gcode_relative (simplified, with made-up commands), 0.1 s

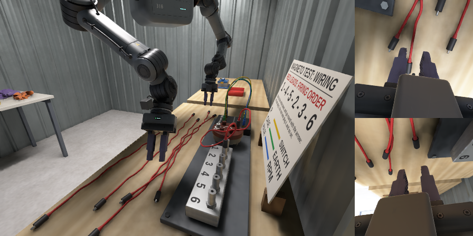R 555 -354 112, 42 -39 -82, 68 73 0, 25. L 201 173 80, 15 -20 -97, -79 -62 0, 25. Base. Camera 923 -513 396, -78 49 -39, 54 84 -2

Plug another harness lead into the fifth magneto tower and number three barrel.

T1 G91 G1 X0.6 Y1.4 Z-4.1
T2 G91 G1 X-0.9 Y-0.8 Z-0.9 A3.2 B0.0 C1.0 S25.2
